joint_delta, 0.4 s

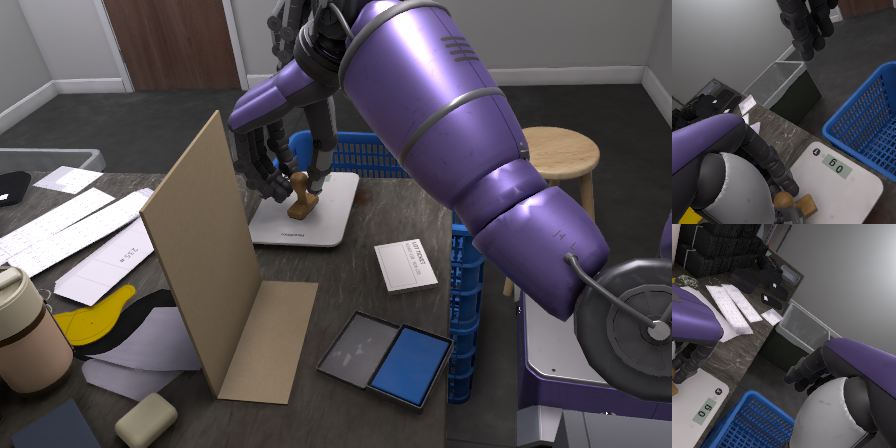R joints 103 11 -98 100 -120 82 -87, 754 68 208, 0 0 -100, 100 0 0, 168, tips 26 -18 216, 37 182 218, 7 183 219, -22 184 213, -49 181 180. L joints 40 34 -31 113 35 -87 26, 774 280 81, 0 0 -100, -97 26 0, 17, tips 26 -56 218, 37 -98 220, 7 -100 220, -22 -93 213, -48 -96 191. Torso joints 412. Camera 481 980 546, 26 -76 -60, -96 -25 -10

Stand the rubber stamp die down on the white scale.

L498501500499498503500485t499496499i500501500m500503499r500500500l500500500
